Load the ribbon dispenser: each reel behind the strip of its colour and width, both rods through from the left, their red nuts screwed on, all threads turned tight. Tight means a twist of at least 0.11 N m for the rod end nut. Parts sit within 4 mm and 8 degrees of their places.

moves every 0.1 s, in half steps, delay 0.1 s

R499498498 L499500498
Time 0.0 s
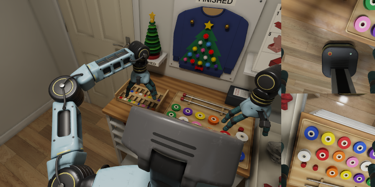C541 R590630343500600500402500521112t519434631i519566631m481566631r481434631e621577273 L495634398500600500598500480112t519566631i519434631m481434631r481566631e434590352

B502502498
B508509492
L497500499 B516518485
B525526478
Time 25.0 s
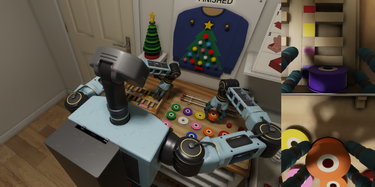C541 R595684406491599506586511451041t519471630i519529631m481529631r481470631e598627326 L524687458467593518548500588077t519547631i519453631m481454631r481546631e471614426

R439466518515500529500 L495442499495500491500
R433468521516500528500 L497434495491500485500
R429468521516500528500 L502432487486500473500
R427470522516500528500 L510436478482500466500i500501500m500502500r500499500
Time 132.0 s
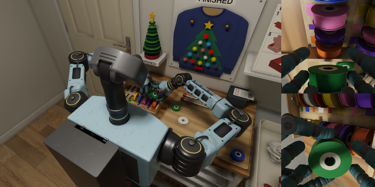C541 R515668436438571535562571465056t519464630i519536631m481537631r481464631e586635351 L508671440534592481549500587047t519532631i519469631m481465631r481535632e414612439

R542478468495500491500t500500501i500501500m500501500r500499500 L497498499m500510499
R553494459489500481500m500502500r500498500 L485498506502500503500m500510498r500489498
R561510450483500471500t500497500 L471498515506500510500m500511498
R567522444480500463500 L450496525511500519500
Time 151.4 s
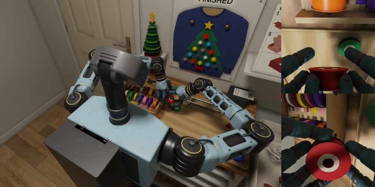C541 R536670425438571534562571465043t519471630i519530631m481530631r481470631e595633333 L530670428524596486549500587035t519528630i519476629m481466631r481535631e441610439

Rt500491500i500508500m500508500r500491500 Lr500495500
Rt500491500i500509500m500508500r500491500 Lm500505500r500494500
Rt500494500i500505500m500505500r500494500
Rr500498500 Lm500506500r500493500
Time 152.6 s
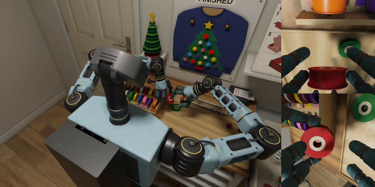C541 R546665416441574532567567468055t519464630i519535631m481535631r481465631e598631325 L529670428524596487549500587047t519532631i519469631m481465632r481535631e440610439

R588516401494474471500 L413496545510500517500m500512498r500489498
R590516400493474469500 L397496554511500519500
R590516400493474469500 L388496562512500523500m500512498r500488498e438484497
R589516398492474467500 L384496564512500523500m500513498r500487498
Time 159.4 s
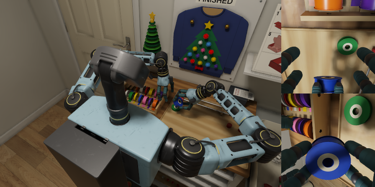C541 R548670418439571534562570465041t519472630i519529631m481529630r481471630e598632324 L532663427519598489549500587074t519545631i519455631m481455632r481545632e445609437

L532498479
L514500489496500493500
hold
hold
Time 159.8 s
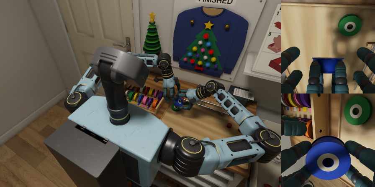C541 R548669418438571534562571465041t519472630i519529631m481529630r481471630e598632324 L540663422528595485549500587074t519545631i519455631m481455632r481545632e448611437

hold
L499510498t500496500i500505500m500503500r500496500
L500522496
L503530493t500496500i500504500
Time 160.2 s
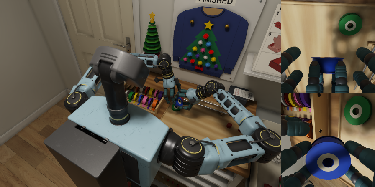C541 R548669418438571534562571465041t519472630i519529631m481529630r481471630e598632324 L541664422528595484549500587070t519543631i519457631m481456632r481544632e448611437

L503530493t500492500i500508500m500509500r500491500
L503528493t500495500i500505500m500510500r500490500
L504526495t500495500i500505500m500509500r500496500
Rt499512498i501479494m501478494r501521494 L502516496t500495500i500505500r500496500
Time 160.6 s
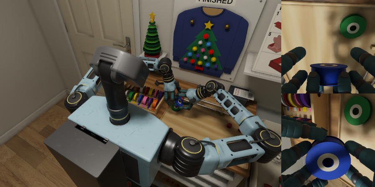C541 R548670418438571534562571465041t519472630i519529631m481529630r481471630e598632324 L541669421528595484549500587057t519536631i519464631m481464632r481536632e450614437

Lt500498499i500503499m500502499r500496499
Lt500496499i500508499m500508498r500490498
Rt500509498i501484496m501483496r501516496 Lt500494499i500512498m500513497r500485497
Rt500503499i500494499m500494499r500506499 Lt500494499m500513498r500485498
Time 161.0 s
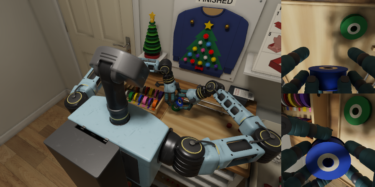C541 R548670418438571534562570465041t519471631i519529631m481529631r481471630e598632324 L542671421528595484549500587043t519531630i519472630m481465631r481535631e450614437

Rt500499500i500501500m500501500r500499500 Lt500501501i500496501m500503500r500497500
Rt500497500i500503500m500503500r500497500 Lr500496500
Rt500495500i500504500m500504500r500495500 Lm500504500r500495500
Rt500490500i500508500m500508500r500490500 Lr500494500
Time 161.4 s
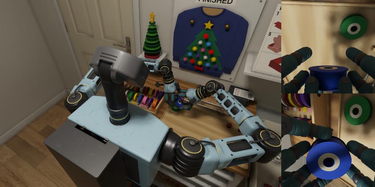C541 R548670418438571534562571465047t519469631i519532631m481532631r481469630e598632324 L542671421528595484549500587045t519531631i519470631m481465631r481536631e450614437

Rt500493500i500509500m500509500r500492500 L499500498m500505500r500493500
Ri500505500m500506500 Lm500506500r500493500
Rm500502500 Lm500507500r500492500
hold
R499496498t500501500i500499500m500499500r500501500 Lm500508499r500492499
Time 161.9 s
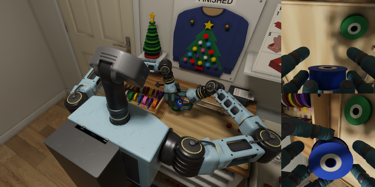C541 R548669418438571535562571465062t519462631i519539631m481540631r481461630e598632324 L542671421528595484549500587048t519532631i519468631m481464632r481535632e450615437

R509486492t500505500i500493500m500493500r500508500 Lm500509499r500491499
R521472485t500502500i500497500m500496500r500503500 Lm500510499r500491498
R530462480t500506500i500490500m500490500r500510500 Lr500490498
R533458478t500499500i500501500m500500501r500499500 L496498500m500511498
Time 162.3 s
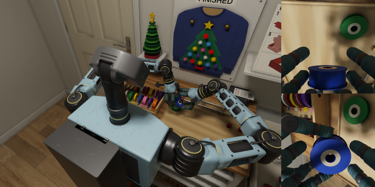C541 R550667417439571535562571465055t519465631i519536631m481536631r481465630e598632323 L542671421528595484549500587048t519532631i519468631m481465632r481535632e450615437

R531462482498500497500i500501500m500502500 L487498510501500502500r500490498
R523472491495500491500 L474498523503500505500m500512498r500489498
R507494508490500483500r500498501 L456498540505500509500m500512498
R491516524484500472500i500501500 L439498555507500512500m500513498r500488498
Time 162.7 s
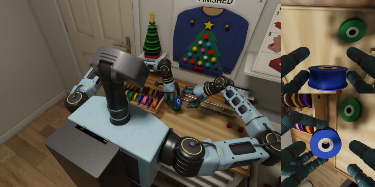C541 R556661414440573534564568464055t519464631i519535631m481536631r481465630e598629320 L540671423526595485549500587048t519532631i519468631m481465631r481535631e449614437

R479534536481500465500 L424496571509500515500r500487498
R472542542478500459500 L414496582510500517500
R470546543477500458500 L409496586511500519500m500514498r500486498
R470546543477500458500 L407496586511500519500
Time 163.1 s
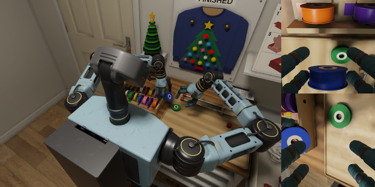C541 R553667420456587524575550457056t519464631i519536631m481536631r481464631e596627331 L527670435518598490549500587048t519532631i519468631m481465631r481535631e442613439

R473548541479500457500 L406496588512500521500m500515497r500485497
R478548541479500457500 L406496588512500521500e456486501
R481550542479500457500 L406496588511500522500m500516497r500484497
R484552540479500461500 L406496588511500522500
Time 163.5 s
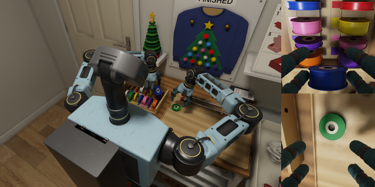C541 R549677428482598510585521452056t519464631i519536631m481536631r481464631e587623351 L510670453506600497549500587048t519532631i519468631m481466631r481535631e431611440

R490546534482500466500 L406496588512500521500m500516497
R495536526486500473500 L406496588512500521500m500517497r500483497
R497522514493500481500 L408496587512500521500
L409496586512500521500m500518497r500482497
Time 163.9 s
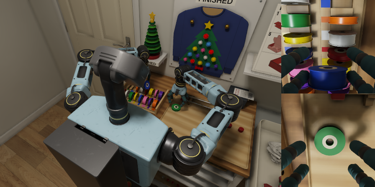C541 R548684433497600501587503451056t519464631i519536631m481536631r481464631e579623360 L496670466496600502549500587048t519532631i519468631m481466631r481535631e426611440

L412502583512500521500
L419510571511500519500m500518496r500481496
L435520555510500517500m500519496
L453528538508500514500r500480496
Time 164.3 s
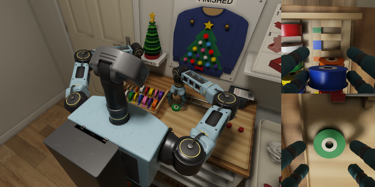C541 R548684433500600500587500451056t519464631i519536631m481536631r481464631e577623362 L481671480485599508549500587048t519532631i519468631m481466631r481535631e422611440

L472522519m500520496
L488512507
Lr500479496
Lm500521496
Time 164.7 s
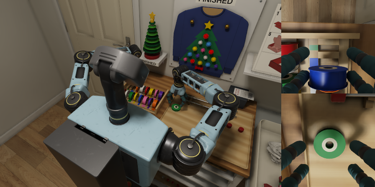C541 R548684433500600500587500451056t519464631i519536631m481536631r481464631e577623362 L476674484480597511549500587048t519532631i519468631m481466631r481534631e421612440

Lr500478496
Lm500521495r500478495
Lm500522495r500477495
hold
R501500497 L502496496
Lm500523495r500476495
hold
Lr500476494
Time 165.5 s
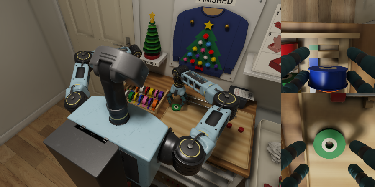C541 R548685433500600500587500451056t519464631i519536631m481536631r481464631e577623362 L476674484480597511549500587048t519532631i519468631m481466631r481534631e421612440

R501498497 Lm500524494r500475494
hold
Lm500525494
R502508496 L498506497r500474494
R505524497 L498516497
R506536499 L501526497500498500500m500526494r500474493
R504542500 L501532497r500473493
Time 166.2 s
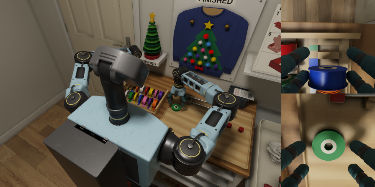C541 R549688433500600500587500451056t519464631i519536631m481536631r481464631e577625362 L476676484480597511549500587048t519532631i519468631m481466631r481534631e421613440

R502542499t500505500i500495500m500495500r500505499 L501532497e511506503
R501540497 L499528498m500527493
R501530497t500505501i500495500m500495500r500505500 L499520498r500472493
R501518497t500505500i500495500m500495500r500505500 L498512497
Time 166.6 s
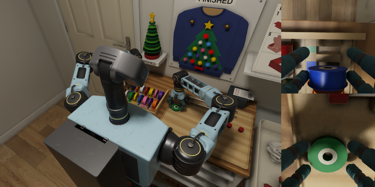C541 R549694434500600500587500451048t519468631i519532631m481533631r481468631e577627363 L476681484480597510548500588048t519532631i519468631m481466631r481534631e421614440

Rt500502500i500497500m500497500r500503500 L497508499m500528493r500472492
Rt500506499i500488498m500488498r500512498 L494504501r500471492
Rt500512497i500480495m500480495r500520495 L494504501502500503500
Rt500515496i500477493m500477493r500524493 L499506498505500509500m500529492
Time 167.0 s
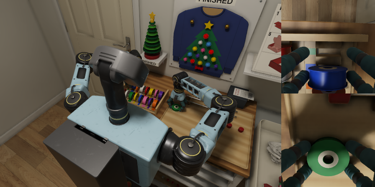C541 R549695434500600500587500451043t519470631i519530631m481530631r481470631e577628363 L476683484480597511548500588048t519532631i519468631m481466631r481534631e421615440

R500490496 L506508494508500514500
R500470496501500502500t500513497m500478494 L513512490512500521500r500470491
R499446498506500510500 L514512489514500524500t500512500i500488500m500518497r500482496
R497430502511500522500 L514512489515500526500t500515500i500485500m500513498r500487498
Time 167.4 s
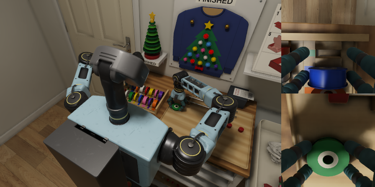C541 R549693433500600501587501451041t519472630i519529631m481529631r481470631e577627362 L476685484472595515548500588048t519532631i519468631m481466631r481534631e425615441

R491422508517500532500 L511510491512500521500m500511499r500489499
R481422518521500539500 L508506493m500509499r500491499
R468430528523500542500 L502502496503500505500m500506499r500493499
R455438541524500544500 Lm500504500r500496500
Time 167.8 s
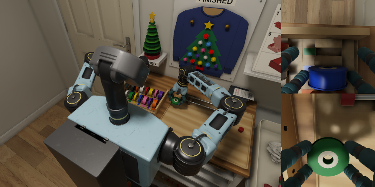C541 R547680436482598510585521452041t519472630i519529631m481529631r481470631e581625358 L478686483462590521548500588076t519546631i519454631m481465631r481535631e432615441

R444450547524500544500 Lm500502500r500498500
R435458550525502546500 Lm500499500r500501500
R430468551526502543500e488524512 Lm500498500r500502500
R428478547525500541500 Lm500496500r500504500
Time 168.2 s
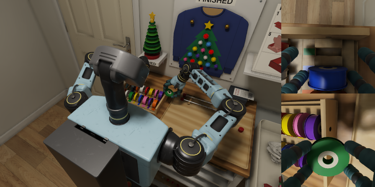C541 R537672444458588523576548457041t519472630i519529631m481529631r481470631e582628358 L478686483461590521548500588077t519546631i519453631m481464631r481536631e432615441

R431484541522500538500 Lm500494500r500506500
R441492530518500531500 Lm500492500r500508500
R458494520513502522500 L500488496m500492500r500508500
R477498509 L500470496
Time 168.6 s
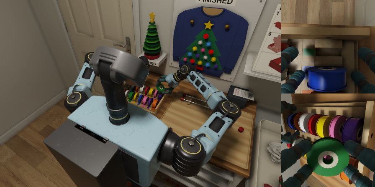C541 R525669452440573533563569464041t519472630i519529631m481529631r481470631e579634360 L478686483461590521548500588077t519546631i519453631m481456632r481544632e432615441

L501448497498500497500
L499434498495500491500
R499498498501500502500 L507428491489500481500
L519428482484500472500
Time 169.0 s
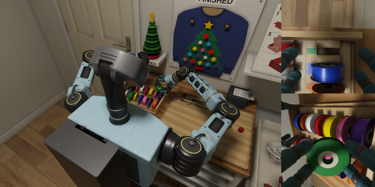C541 R524669453439571535562570465041t519472630i519529631m481529631r481470631e579635360 L478678483464591519548500588077t519546631i519453631m481453632r481546632e430613440

L542438468482500466500t500499500i500503500m500502500r500498500
L563452453480500463500t500495500i500508500m500508500r500492500
L578466444480500463500t500499500i500502500m500502500r500499500
L586474437478500462500t500495500i500507500m500507500r500493500
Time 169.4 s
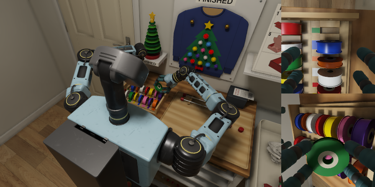C541 R523669453438571535561571465041t519472630i519529631m481529631r481470631e579635360 L488668476485599508548500588070t519544631i519458631m481458632r481542632e426610440

L589478435478500462500t500501500i500497500m500497500r500503500
L591480434478500462500e514506501
L588480436479502461500e515506502
L583482439481500465500
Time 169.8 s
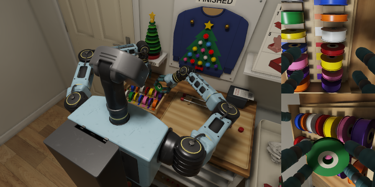C541 R523669453438571535561571465041t519472630i519529631m481529631r481470631e579635360 L502665467504600497548500587072t519544631i519456631m481456632r481544632e427611440

L569486447483500468500
L556490457486500476500
L538492470490500483500
hold
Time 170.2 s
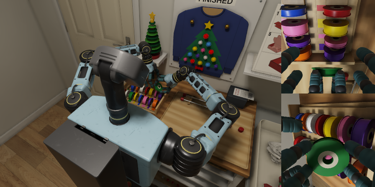C541 R523669453438571535561571465041t519472630i519529631m481529631r481470631e579635360 L513662458521597488549500587073t519544631i519455631m481455632r481545632e429612440

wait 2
L501500497
hold
L501502497t500496500i500504500m500504500r500497500
L502510496
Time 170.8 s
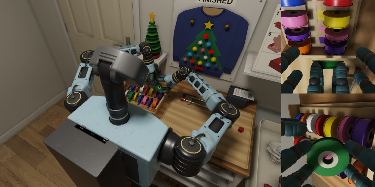C541 R523669453438571535561571465041t519472630i519529631m481529631r481470631e579635360 L515662457524596486549500587073t519544631i519455631m481455632r481545632e429613440

Ri501479494m501478494r501524493 L506522494i500504500
Rt499512498i501479494m501478494r501524493 L508528493t500501500i500500499m500499500r500501500
Ri501479494m501478494r501524493 L509532492t500497500i500505500m500505500r500495500
Ri501479494m501478494r501524493 L507530491t500496500m500504500r500497500
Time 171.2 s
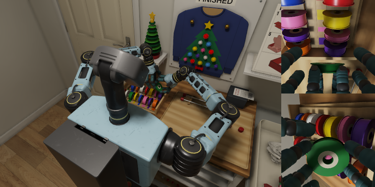C541 R523669453438571535561571465041t519472630i519529631m481529631r481470631e579635360 L516666457524596486549500587067t519541631i519459631m481458632r481543632e430614441

Rt499512497i501479494m501478494r501523493 L505526492i500505500m500510499r500490499
Ri501480494m501479494r501522493 L504516495t500495500i500505500m500504500r500496500
Ri501480495m501480495r501522494 L502508496t500495500i500505500m500505500r500495500
Rt499511498i501480495m501480495r501521494 Lt500499500i500501500m500501500r500499500
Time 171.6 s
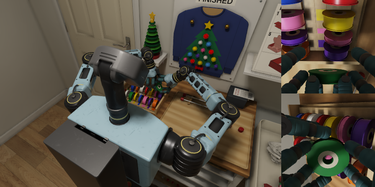C541 R523669453438571535561571465041t519471631i519529631m481530631r481470631e579635360 L517670456523596486549500587057t519537631i519464631m481464631r481536631e431615441

Rt500508498i501485496m501484496r501516496 Lt500498499i500505499m500506499r500494499
Rt500503499i500495499m500494499r500505499 Lt500495498i500509498m500512498r500489498
Rt500499500i500501500m500501500r500499500 Lt500493499i500512498m500515498r500486498
Rt500497500i500503500m500503500r500497500
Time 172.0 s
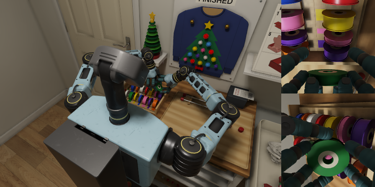C541 R524669453438571535561571465042t519471630i519529631m481530631r481470631e579635360 L517670456524596486549500587047t519533631i519469630m481465631r481535631e431616441

Rt500495500i500504500m500505500r500495500 Lt500502501i500495501m500503500r500497500
Rt500491500i500509500m500509500r500491500 Lm500504500
Rm500507500r500493500 Lr500496500
Ri500505500m500504500r500496500 Lm500505500
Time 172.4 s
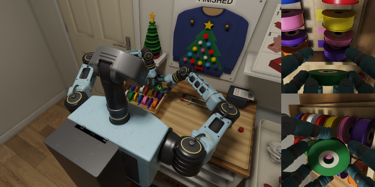C541 R523669453438571535561571465056t519464631i519536631m481537631r481463631e579635360 L517670456524596486549500587045t519531631i519470631m481465631r481535631e431616441

Lm500506499r500494499
Lm500507499
R502496496 Lr500493499
R513486490 Lm500508499
R525472483 Lr500492499
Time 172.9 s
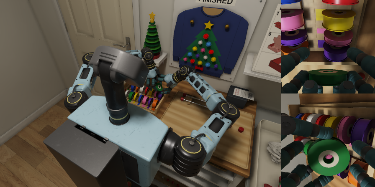C541 R524669453438571535561571465062t519461631i519539631m481539631r481461631e579635360 L517670456524596486549500587047t519532631i519468631m481465631r481535631e431616441

R534468475497500495500 Lm500509499
R539470468494498490500 L497498499r500491499
R548478455488498479500 L485498506502500503500m500510499r500490499
R558484445484500470500 L469498518504500507500
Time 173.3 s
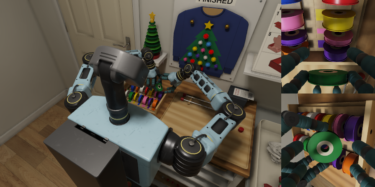C541 R530664449441573533564568464062t519461631i519539631m481539631r481461631e582632357 L517670456523596487549500587048t519532631i519468631m481465631r481535631e431616441

R564488436480500463500 L445498533507500512500m500511499r500489499
R570490430478500459500 L427496546510500517500
R571492428475500459500 L411496558513500522500m500512499r500488499
R573492427474500457500 L401496564514500524500
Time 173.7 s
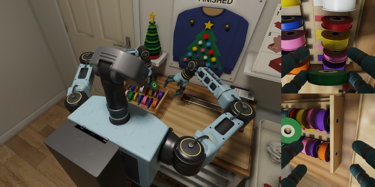C541 R543662436460589523577546457062t519461631i519539631m481539631r481461631e587624351 L506670464515599492549500587048t519532631i519468631m481465631r481535631e426614441

R573492427474500457500 L395496567515500526500r500487498
R572492429474500457500 L394496568515500526500m500513498e472486496
R569494431475500459500 L392496569515500529500r500486498e473486493
R563494434476498460500 L392496569515500529500m500514498e478488494
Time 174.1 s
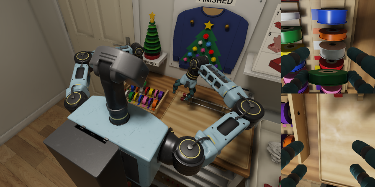C541 R555661424483598510585520452062t519461631i519539631m481539631r481461631e589618347 L488670476500600500549500587048t519532631i519468631m481465632r481535631e420613440

R555494444481500467500 L399502565514500527500r500485498
R542496457485500474500 L409508559514500524500m500515497
R526498473 L427520546512500521500
R512500486495500491500 L447528532510500517500m500516497r500484497
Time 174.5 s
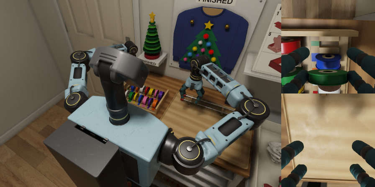C541 R563661417499600501587502451062t519461631i519539631m481539631r481461631e590615344 L472671486487599507549500587048t519532631i519468631m481466631r481535631e416612439

L470524516
L487512505504500507500m500516497r500483497
Lm500517497
Lr500482497
